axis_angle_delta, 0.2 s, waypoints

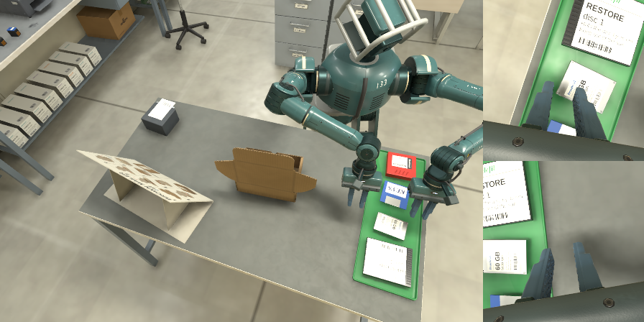R 534 -41 123, 38 -2 -92, -15 -99 -4, 25. L 560 150 119, 38 -8 -92, -14 -99 3, 25. Base. Camera 1003 -282 1059, -55 -13 -83, -10 99 -9

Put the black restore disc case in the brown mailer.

right position: 3.9 1.2 -0.8; rotation: 0.16 0.11 -0.98 2.5
left position: 4.7 0.7 -0.9; rotation: -0.11 0.16 -0.98 2.6
base: 0.0 0.0 0.0
